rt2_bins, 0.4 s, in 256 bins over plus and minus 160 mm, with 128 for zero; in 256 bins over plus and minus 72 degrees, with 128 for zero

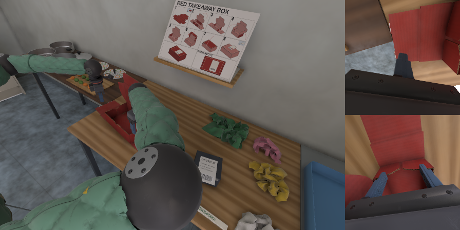R 743 -115 880, -1 0 -100, -100 1 1, 78. L 733 241 864, 0 0 -100, -36 -93 0, 0. Base. Camera 394 -571 1475, 60 45 -66, 66 -75 8

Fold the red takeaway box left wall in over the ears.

0 128 128 128 128 128 128 72 141 161 91 128 128 161 255 128 128 128
